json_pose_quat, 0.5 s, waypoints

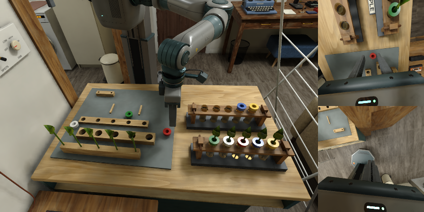R 373 -142 1259, 0 0 -100, 0 -100 0, 2. L 598 585 989, 0 0 -100, 94 34 0, 47. Base. Camera 998 744 1485, -62 -33 -71, -43 90 -5
{"right": {"position": [0.373, -0.142, 1.259], "rotation": [0.001, 1.000, -0.001, -0.001], "gripper": 0.002}, "left": {"position": [0.598, 0.585, 0.989], "rotation": [0.000, -0.574, -0.819, 0.000], "gripper": 0.047}, "base": [0.000, 0.000, 0.000]}

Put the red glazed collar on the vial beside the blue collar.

{"right": {"position": [0.373, -0.141, 1.260], "gripper": 0.006}, "left": {"position": [0.611, 0.565, 0.949], "rotation": [0.001, -0.574, -0.819, 0.001]}}
